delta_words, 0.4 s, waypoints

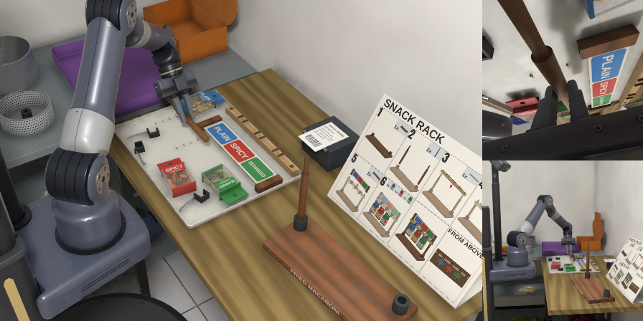R -154 1050 1362, 31 82 -49, 84 0 54, 17. Base. Camera 1121, 0 67 75, 100 0 0

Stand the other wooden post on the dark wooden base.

R right 99 up 89 near 60 tipnear 5 ccw 19 tipleft 10 close 17
